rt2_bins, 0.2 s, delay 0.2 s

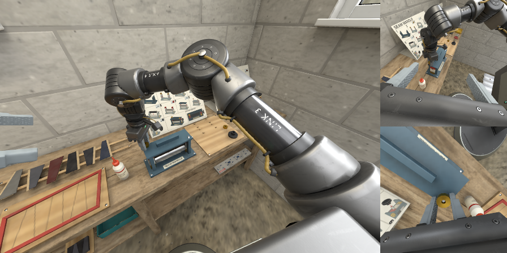R 546 54 956, 0 0 -100, -91 42 0, 28. L 375 212 1217, 42 -75 -51, -88 -47 -3, 110. Base. Head -17 40. Camera 131 -25 1377, 73 -22 -65, -29 -96 0

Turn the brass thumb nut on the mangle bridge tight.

0 128 128 128 128 128 128 157 128 128 128 128 128 128 0 128 128 128 128 128
